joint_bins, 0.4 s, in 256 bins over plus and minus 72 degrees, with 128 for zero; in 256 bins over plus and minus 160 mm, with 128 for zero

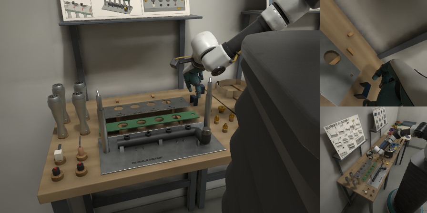R joints -37 59 82 11 -46 85, 197 -674 52, -19 -10 -98, 49 -87 0, 31, tips 15 15 124, 15 79 125, 6 43 74, -10 40 66, -21 39 60. Torso joints 462. Base. Camera 188 160 393, 15 -89 -44, -99 -16 -2

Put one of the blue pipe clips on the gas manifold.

136 120 121 124 130 120 82 128 128 128 128 128 128 128 128 128 128 128 128 128 128 128 128 128 128 128
